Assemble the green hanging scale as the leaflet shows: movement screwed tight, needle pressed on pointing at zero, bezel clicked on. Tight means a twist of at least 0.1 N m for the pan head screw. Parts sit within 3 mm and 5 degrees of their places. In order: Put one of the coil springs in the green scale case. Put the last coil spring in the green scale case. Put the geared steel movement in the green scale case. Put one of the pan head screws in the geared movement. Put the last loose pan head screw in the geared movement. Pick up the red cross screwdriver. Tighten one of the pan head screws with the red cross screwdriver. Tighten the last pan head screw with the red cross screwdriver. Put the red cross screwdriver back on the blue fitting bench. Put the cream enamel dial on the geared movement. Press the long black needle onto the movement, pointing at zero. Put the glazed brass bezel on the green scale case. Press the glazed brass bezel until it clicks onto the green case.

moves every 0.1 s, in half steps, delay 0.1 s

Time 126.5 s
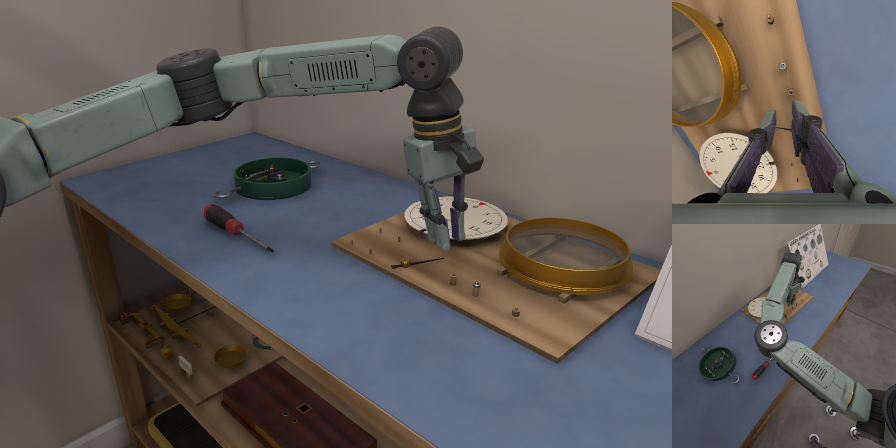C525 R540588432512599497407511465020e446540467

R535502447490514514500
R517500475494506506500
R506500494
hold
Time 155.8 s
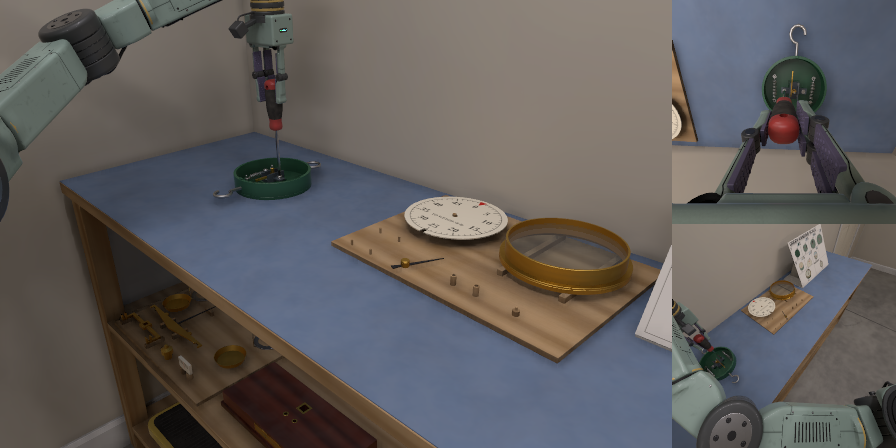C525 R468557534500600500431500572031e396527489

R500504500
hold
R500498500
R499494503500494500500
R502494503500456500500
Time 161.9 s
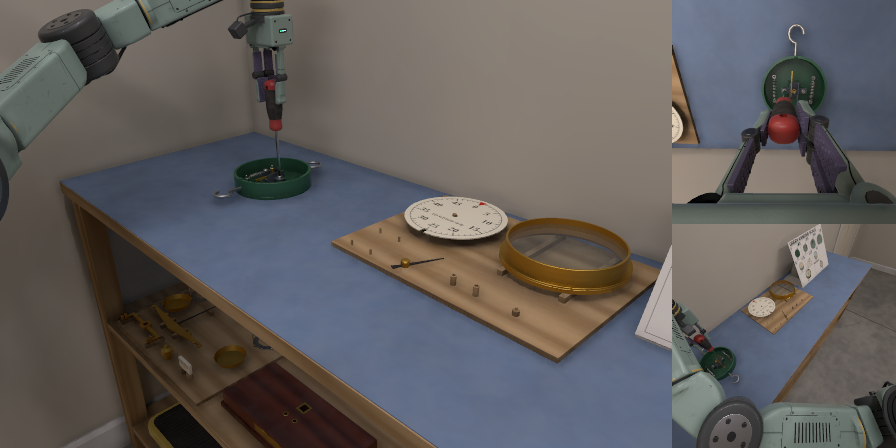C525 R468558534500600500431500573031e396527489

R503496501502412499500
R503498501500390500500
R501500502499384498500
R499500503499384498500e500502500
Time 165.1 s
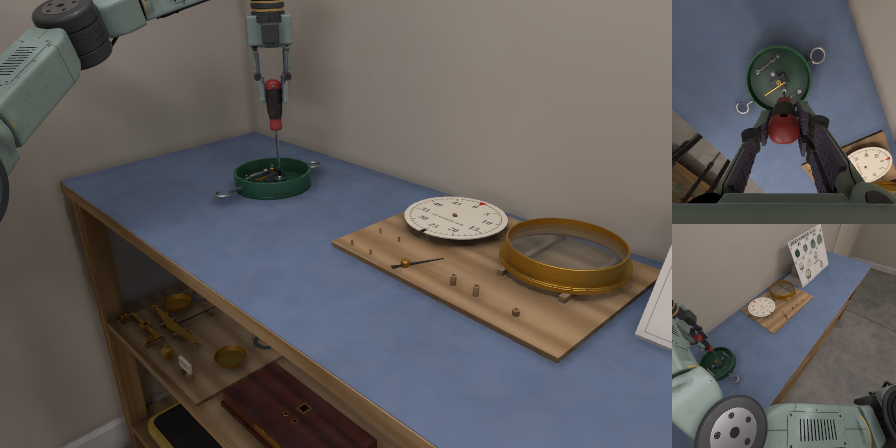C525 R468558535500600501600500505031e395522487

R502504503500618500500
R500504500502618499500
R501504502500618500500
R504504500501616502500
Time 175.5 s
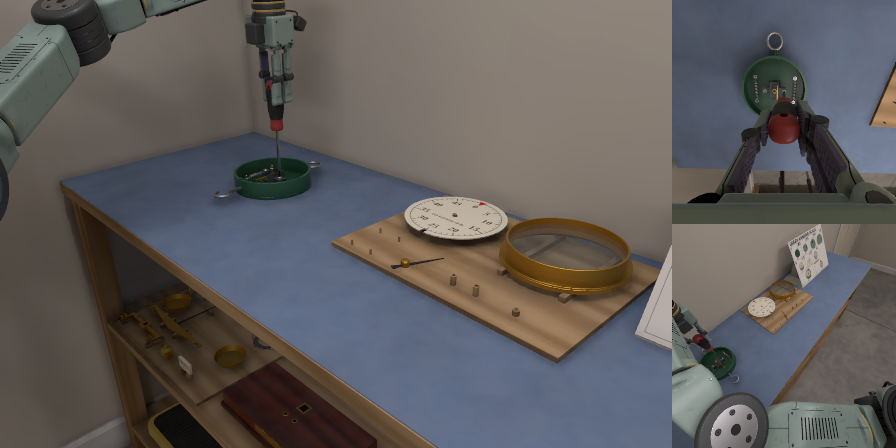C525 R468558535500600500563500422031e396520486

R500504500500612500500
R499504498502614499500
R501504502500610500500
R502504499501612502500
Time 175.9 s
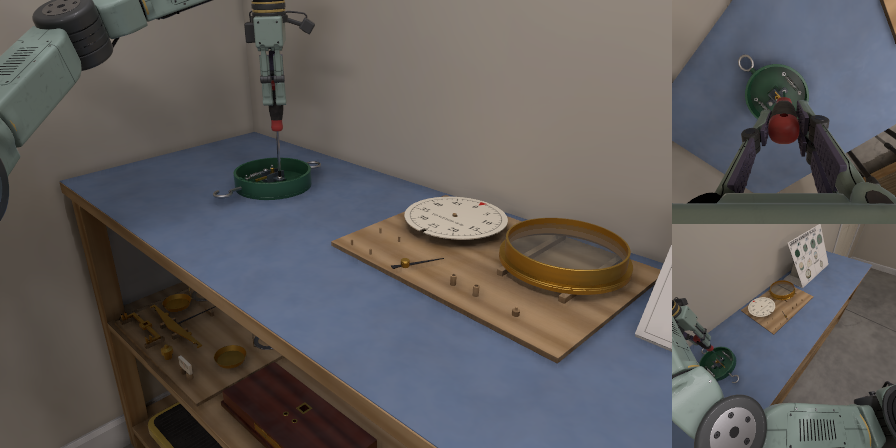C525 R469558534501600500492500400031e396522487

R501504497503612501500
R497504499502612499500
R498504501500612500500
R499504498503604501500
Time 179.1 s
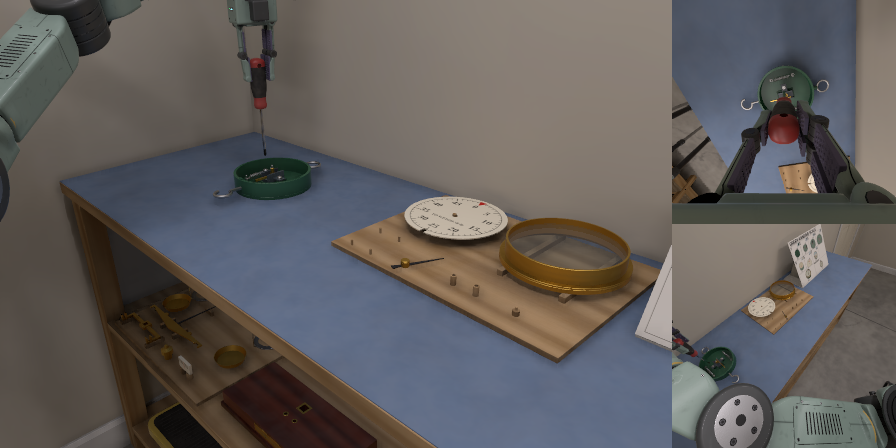C525 R459549544500600500584500555031e397516484

R498526501500484500500
hold
R500502500
hold
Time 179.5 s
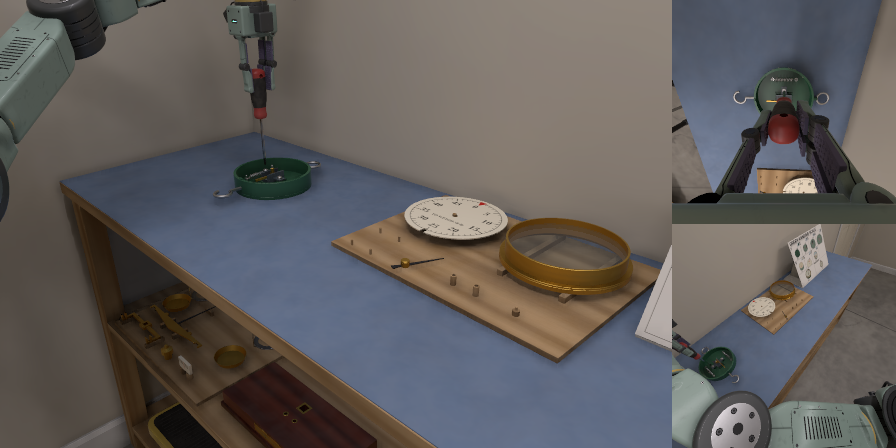C525 R459554544500600500573500568031e395517485

hold
R501506497
R501512497
R499514498
R497510502499498498500
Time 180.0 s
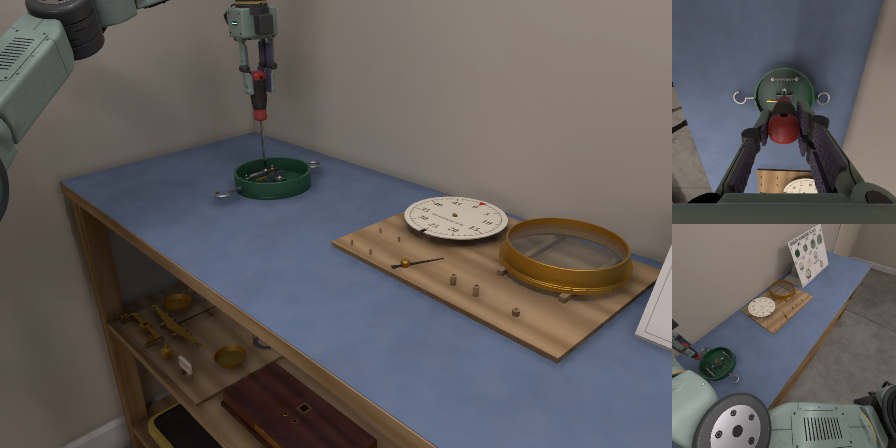C525 R459555544500600500573500568031e394517485

R498510501
R500508500500506500500
R500506500500542500500
R500504500500582500500
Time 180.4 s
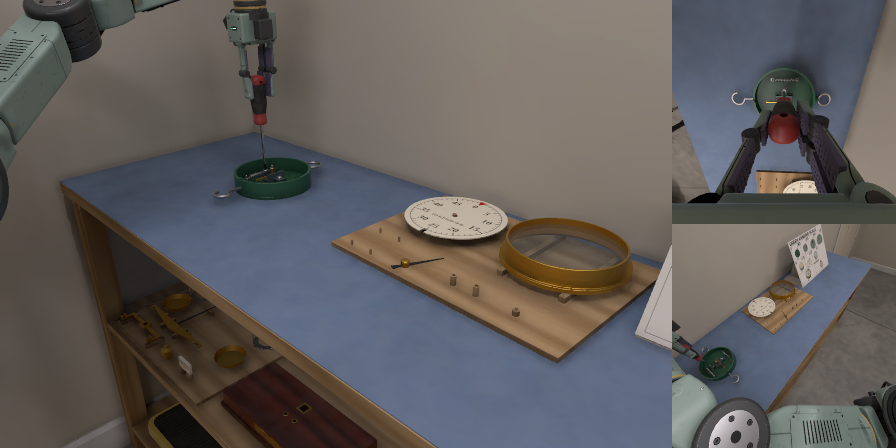C525 R459557544500600500574500568031e393518486

R501504502500604500500
R503504501500610500500
R503504501500608500500
R503504501500610500500
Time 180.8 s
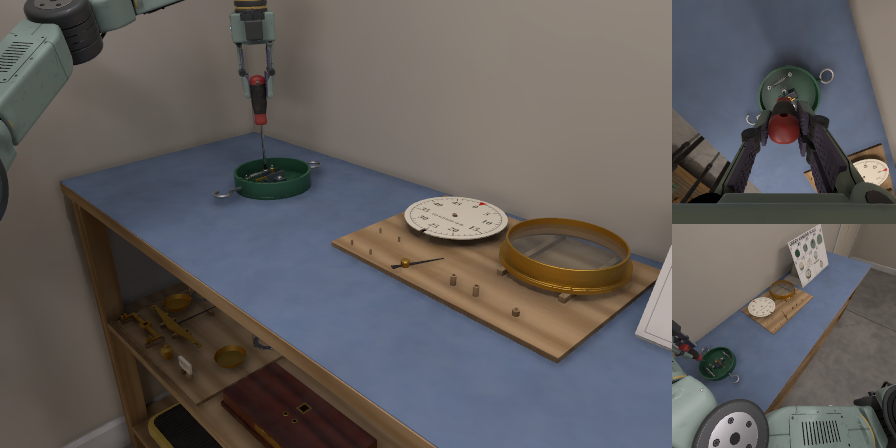C525 R459557544500600500599499510031e393520486

R502504499500610500500
R504504502498610501500
R504504502498610501500
R502504499500610500500
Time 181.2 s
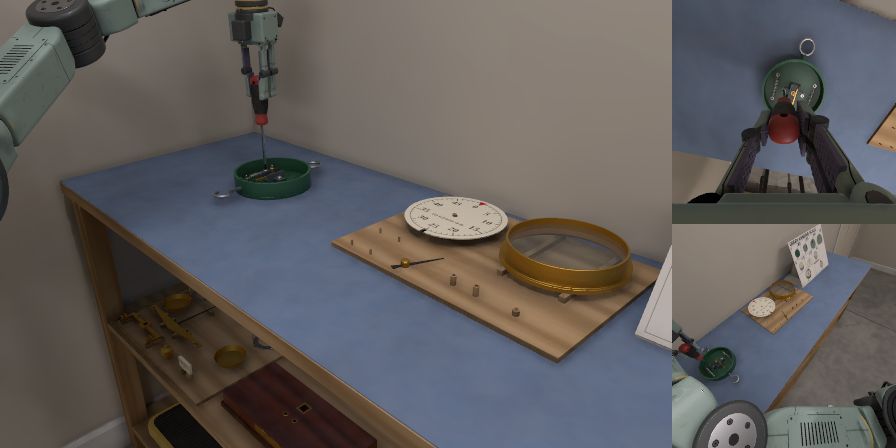C525 R460557544500600501579500439031e394521487

R503504498500610500500
R501504497500610500500
R501504497500610500500
R499504498499610498500
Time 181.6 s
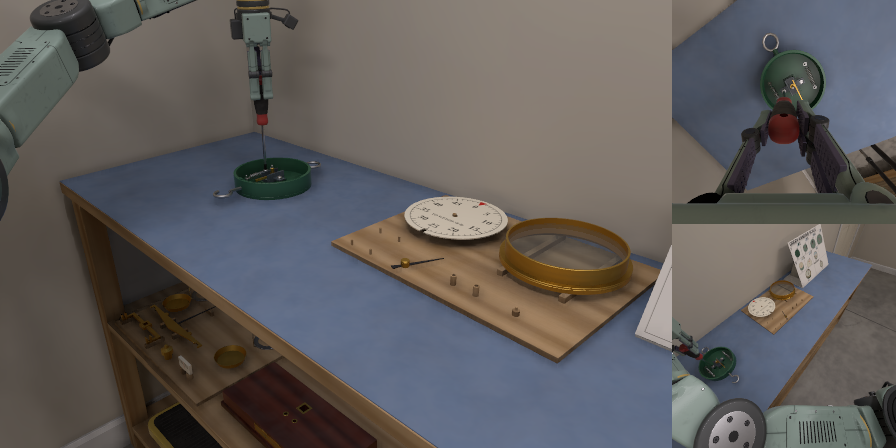C525 R460557544500600500515500401031e394523487

R499504503497608499500
R499504498500608500500
R501504497500608500500
R501504497500612500500
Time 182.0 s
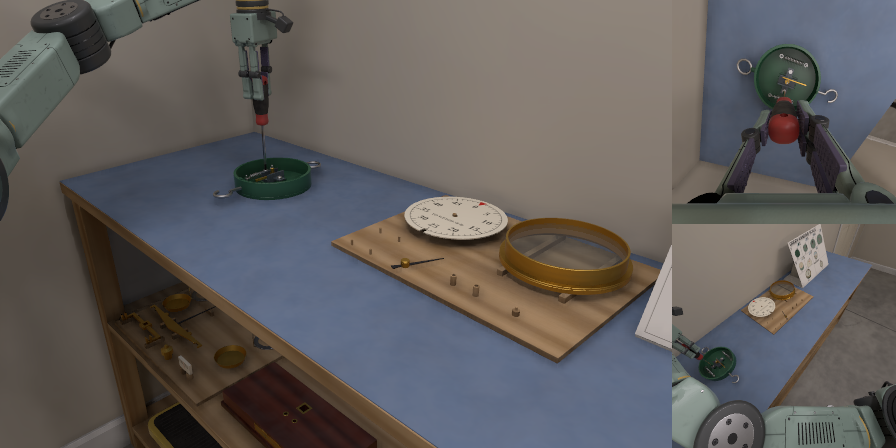C525 R460557543500600500443500418031e394524488

R499504498500608500500
R499504498500608500500
R499504498500610500500
R499504498500610500500
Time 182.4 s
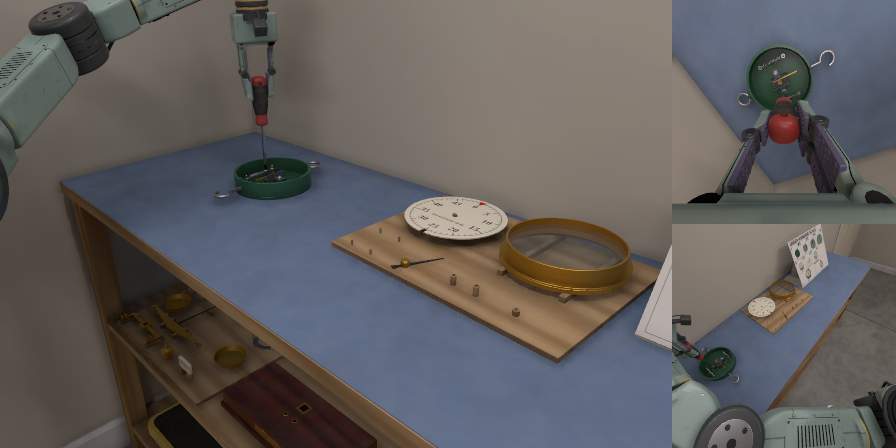C525 R460557543500600501402500480031e393525488

R499504498500608500500
R498504504497600499500
R499504503497566499500
R502504499500528500500
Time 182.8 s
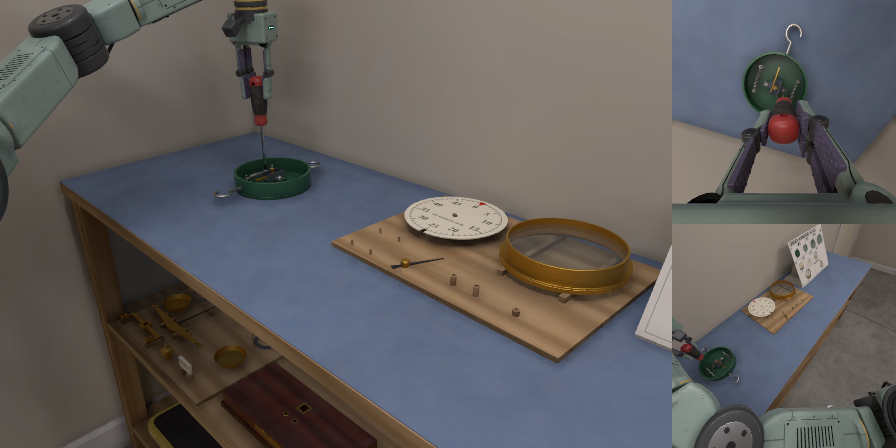C525 R459557543500600500415500552031e393526489

hold
hold
R500500500
R500496500499492498500
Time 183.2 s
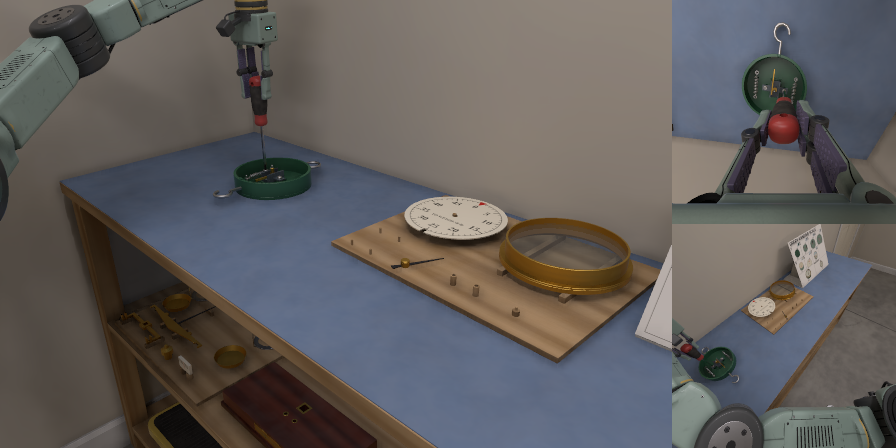C525 R459557543500600501422499562031e393526489

R500494500499454498500
R502496499499414498500
R504498500500392500500
R503500501500384500500
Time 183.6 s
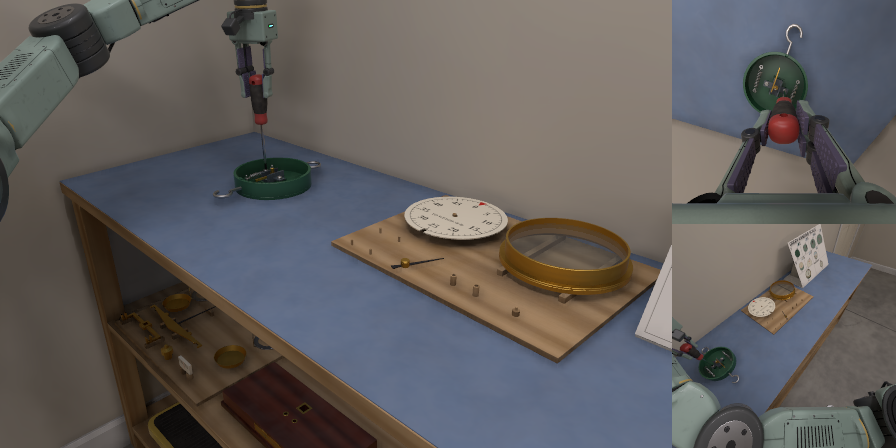C525 R459556543501600500407501537031e393525489

R503500501500384500500
R499500503499384498500
R499498503499384498500
R502498503500384500500
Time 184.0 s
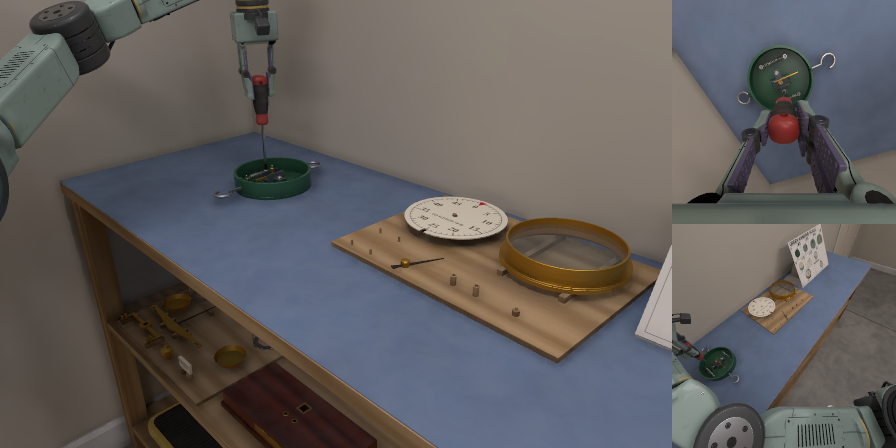C525 R460557543500600500410501457031e394524488

R501500502500384500500
R501500502500384500500
R499500503500384500500
R499498503500382500500
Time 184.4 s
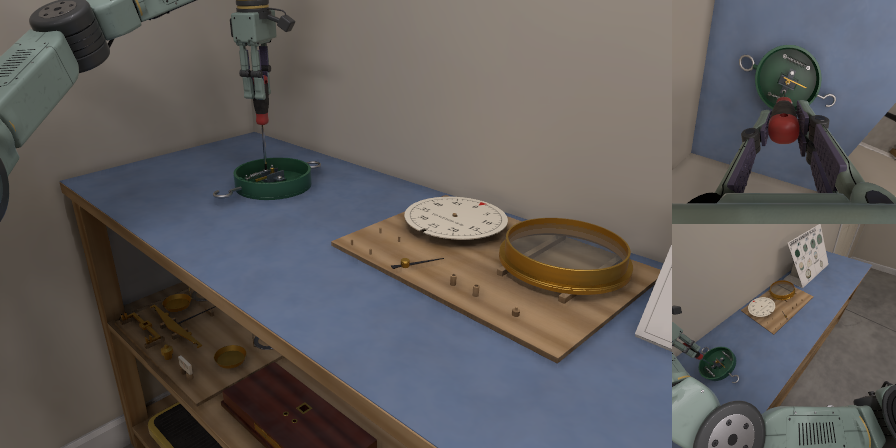C525 R460557543500600500469500405031e394523488

R499500503500384500500
R498500501500384500500
R498500501500384500500
R498500501500384500500
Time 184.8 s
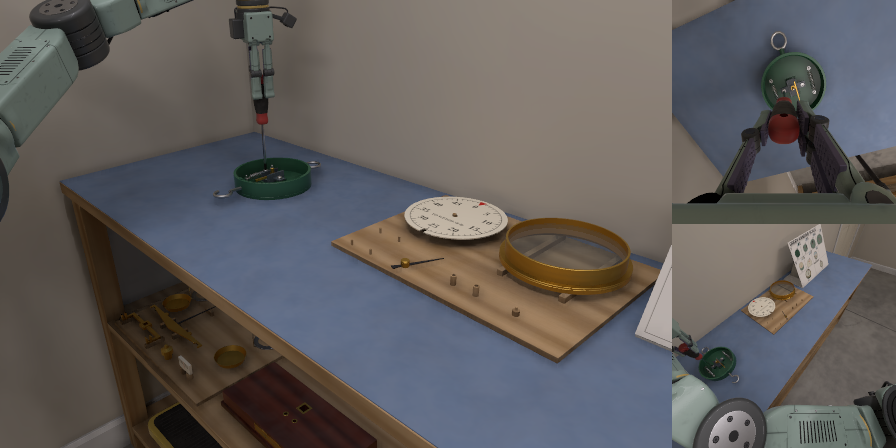C525 R460557544500600500549500413031e394522487

R497500502499384498500
R498500501500384500500
R497500499500382500500
R496498498500384500500
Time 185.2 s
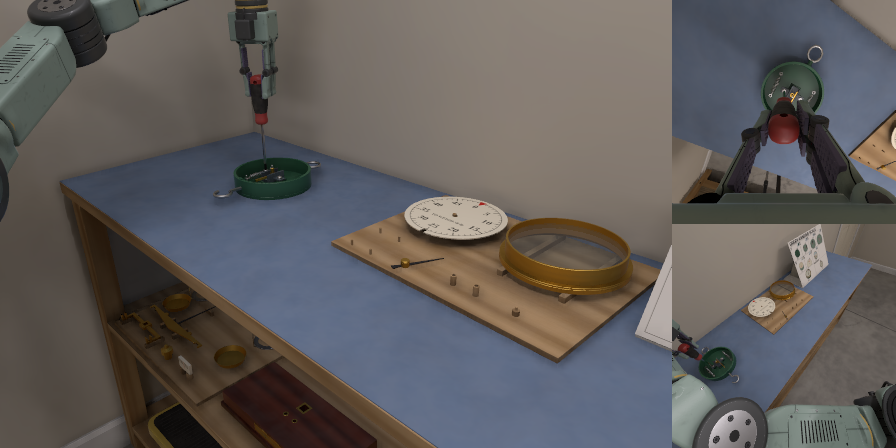C525 R459557544500600500597500477031e394520487

R497498499500386500500
R499500498500386500500
R501500497500384500500
R498500497500390500500
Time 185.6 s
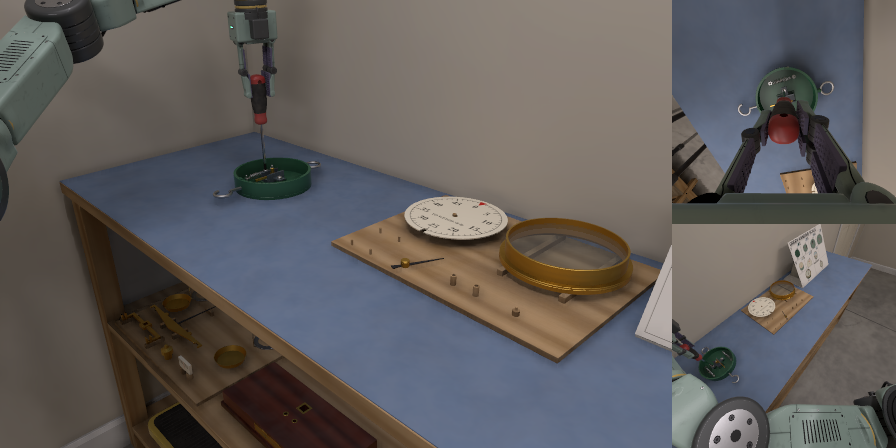C525 R459557544500600500584500555031e393518486

R497504499499428498500
R499508498500478500500
R500506500500542500500
R500504500500588500500
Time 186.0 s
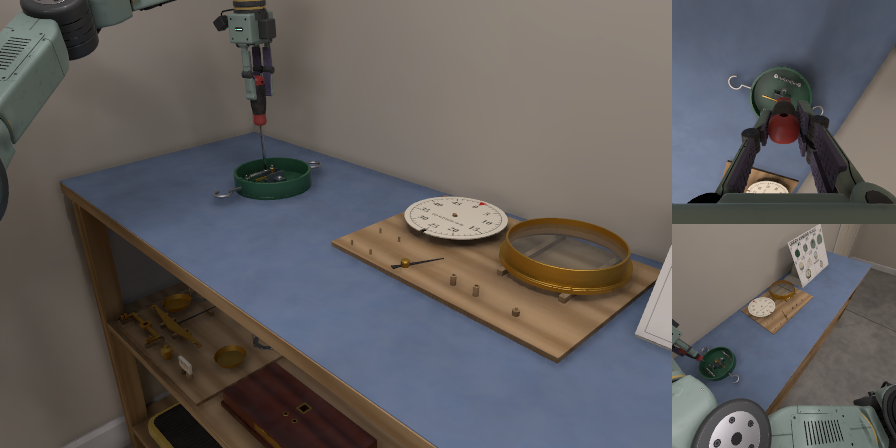C525 R459557544501600500546499589031e392517485

R502504503498612501500
R502504503498616501500
R505504504498618501500
R503504501500616500500
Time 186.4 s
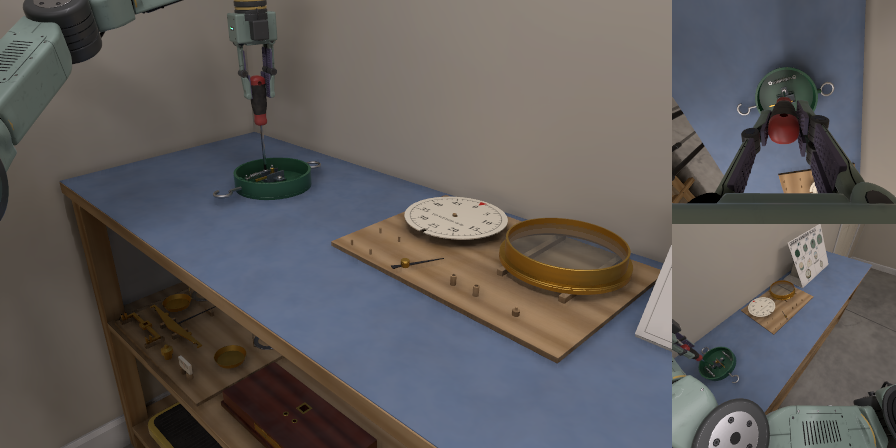C525 R459557544500600500592500538031e393519486

R502504499500616500500
R502504499500616500500
R498504501499616498500
R503504501498618501500
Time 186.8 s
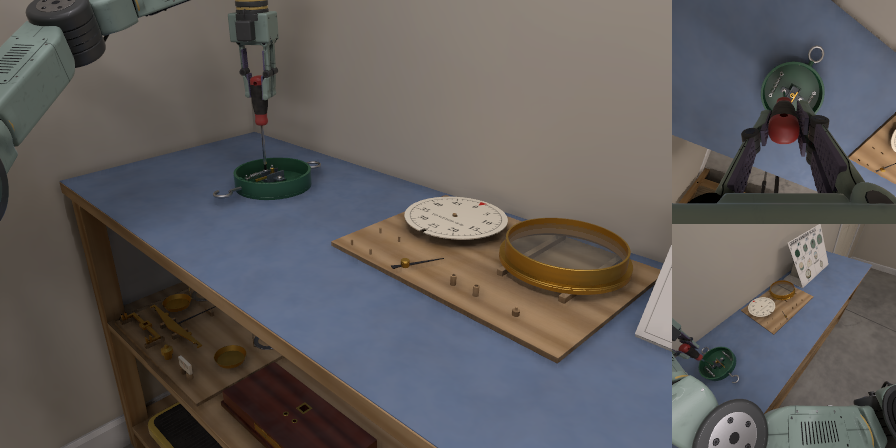C525 R460557544500600501591500459031e394521487

R502504499500618500500
R502504499500618500500
R501504497500616500500
R503504501498618501500
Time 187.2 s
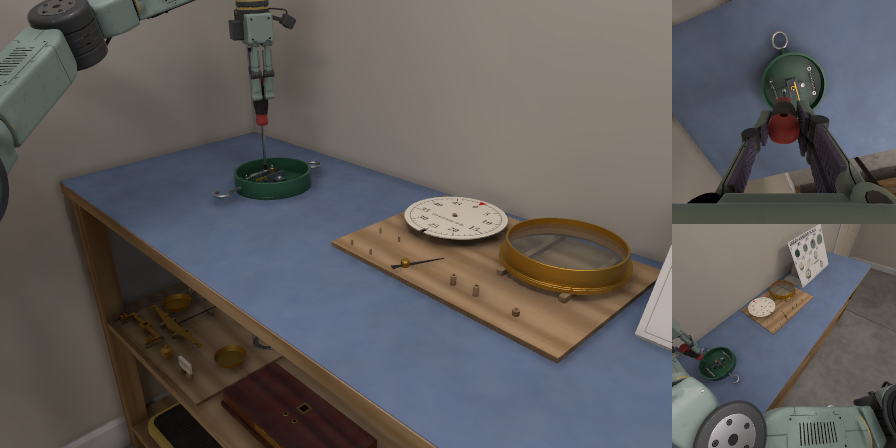C525 R460557544501600501533500405031e393522487

R501504497500618500500
R501504497500620500500
R501504497500618500500
R503504501498618501500
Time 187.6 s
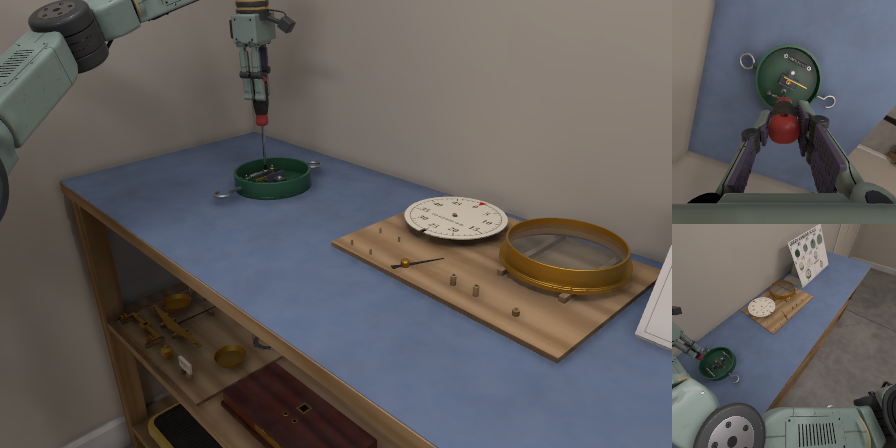C525 R460557543501600501453501412031e393524488

R499504498500618500500
R499504498500620500500
R497504499499618498500
R499504498500616500500
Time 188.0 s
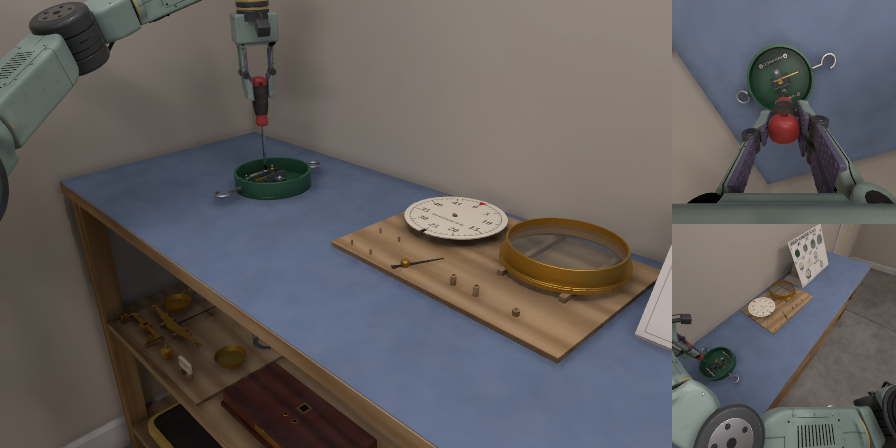C525 R460557543500600501403500475031e393525488

R499504498500618500500
R497504499500608500500
R499504503497572499500
hold
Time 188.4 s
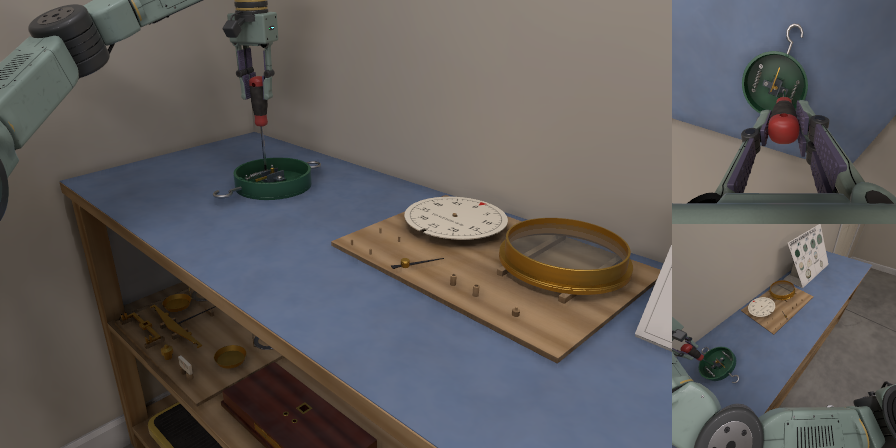C525 R459557543500600501414500551031e393526489

R502504499500508500500
hold
hold
R500500500
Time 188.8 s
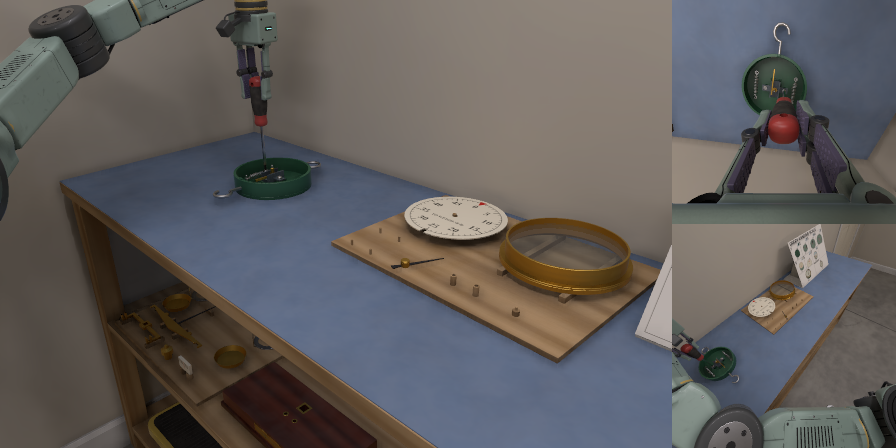C525 R459557543500600501422499563031e393526489

R501496502497492499500
R500494500499454498500
R500496500499412498500
R503498501500392500500
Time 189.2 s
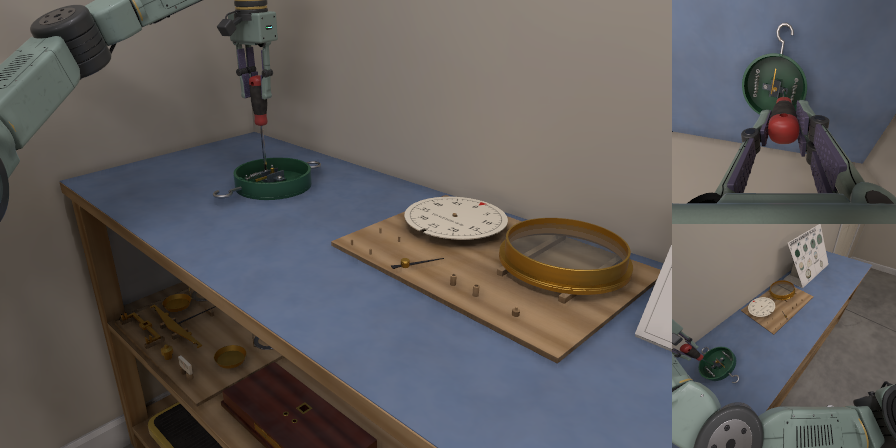C525 R459557543500600500415500552031e393525489

R504500502498386501500
R504500500500386500500
R501500502500384500500
R501498502500382500500
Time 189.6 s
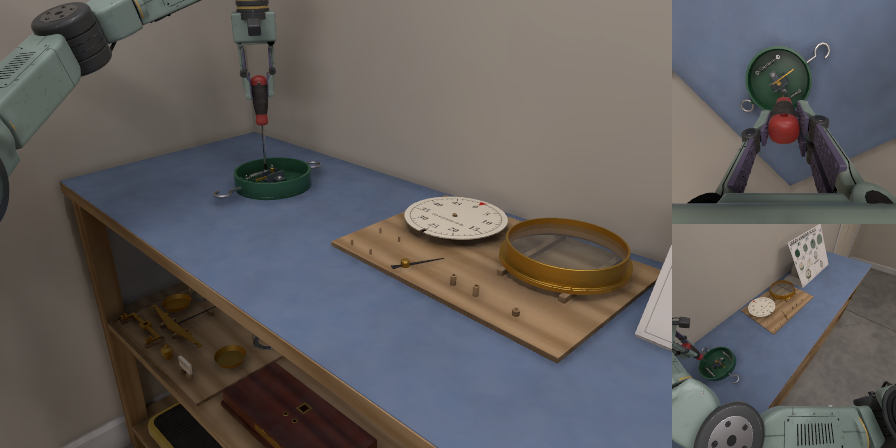C525 R460557543500600500403500477031e394524488

R502498503500382500500
R502500503500382500500
R501500502500386500500
R499500503500382500500
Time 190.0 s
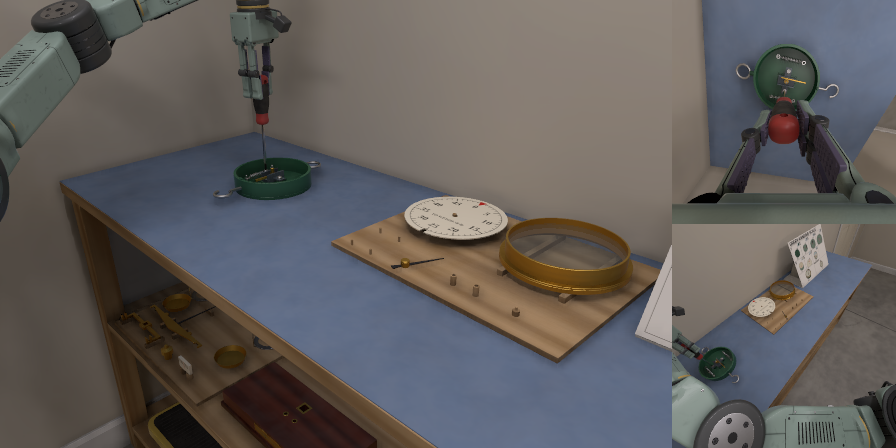C525 R460557544500600500451500413031e395523488

R499500503500386500500
R498500501500386500500
R498500501500382500500
R497498502500386500500
